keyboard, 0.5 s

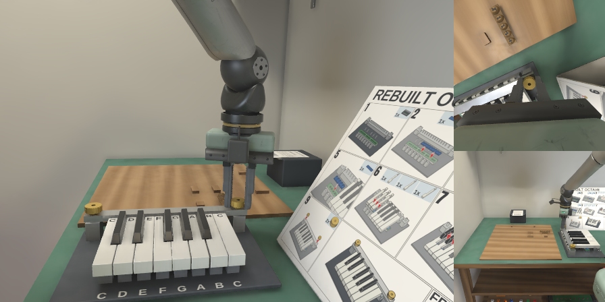R 27 199 535, 0 100 0, 99 0 -15, 23. Base. Camera 262, 1 21 98, 100 -4 0

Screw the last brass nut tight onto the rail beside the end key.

> w1 e59 x23
